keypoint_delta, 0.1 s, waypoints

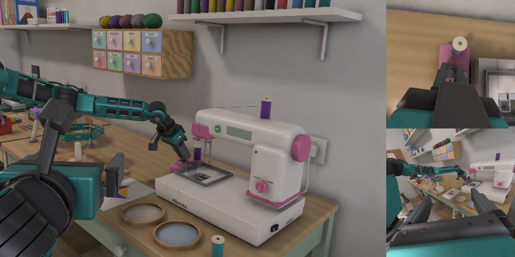R -149 164 425, -5 7 100, 100 2 5, 94. L -18 395 1146, 44 82 37, 63 0 -78, 23. Camera 470, 1 25 97, 100 -4 0

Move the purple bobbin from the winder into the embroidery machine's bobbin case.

R500500500 L500500501494499504505500491
